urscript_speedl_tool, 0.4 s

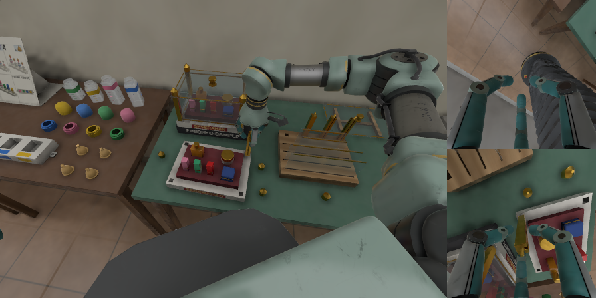R 96 509 451, 1 100 1, -85 1 -52, 31, tips 0 -24 146, 20 11 146, -21 12 146. L -418 363 66, 0 100 0, 46 0 89, 34, tips 0 25 146, 21 -13 147, -22 -13 147. Base. Camera 635, 0 79 62, 100 0 0

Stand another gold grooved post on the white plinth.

speedl(in_tool([-0.001, -0.003, -0.058, 0.00, 0.00, 0.00]), a=5) # right
rq_move(199) # right
set_thumb([0.000, 0.000, 0.000]) # right
set_index([0.000, 0.000, 0.000]) # right
set_middle([0.000, 0.000, 0.000]) # right
speedl(in_tool([0.000, 0.000, 0.000, 0.00, 0.00, 0.00]), a=5) # left
rq_move(194) # left
set_thumb([0.000, 0.000, 0.000]) # left
set_index([0.000, 0.000, 0.000]) # left
set_middle([0.000, 0.000, 0.000]) # left
set_base([0.000, 0.000, 0.000])
